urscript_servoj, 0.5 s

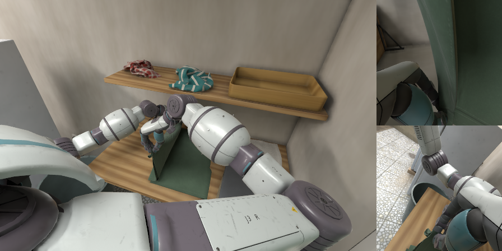R joints 82 41 -70 119 92 -67 -32, 510 17 989, -1 2 -100, -21 98 2, 0, tips 22 54 150, 30 72 154, 6 69 153. L joints 50 22 -26 87 44 -39 -81, 909 138 898, 85 14 -51, -18 98 -2, 0, tips 24 -47 152, 27 -69 154, 9 -56 79. Torso joints 502. Base. Camera 99 -389 1504, 71 42 -57, 52 -85 2
servoj([1.4320, 0.7193, -1.2264, 2.0758, 1.5985, -1.1760, -0.5548]) # right
rq_move(255) # right
set_thumb([0.022, 0.054, 0.150]) # right
set_index([0.030, 0.072, 0.154]) # right
set_middle([0.006, 0.069, 0.153]) # right
servoj([0.8806, 0.3885, -0.4563, 1.5149, 0.7622, -0.6871, -1.4144]) # left
rq_move(255) # left
set_thumb([0.024, -0.047, 0.152]) # left
set_index([0.027, -0.069, 0.154]) # left
set_middle([0.009, -0.056, 0.079]) # left
set_torso([0.502])
set_base([0.000, 0.000, 0.0000])

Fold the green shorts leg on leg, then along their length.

servoj([1.3693, 0.8195, -1.2281, 2.0469, 1.6309, -1.1478, -0.7060]) # right
set_thumb([0.025, 0.069, 0.144]) # right
set_index([0.029, 0.057, 0.148]) # right
set_middle([0.007, 0.065, 0.151]) # right
servoj([0.9065, 0.3422, -0.4765, 1.4599, 0.7408, -0.7180, -1.3828]) # left
set_thumb([0.024, -0.068, 0.144]) # left
set_index([0.029, -0.050, 0.146]) # left
set_torso([0.503])
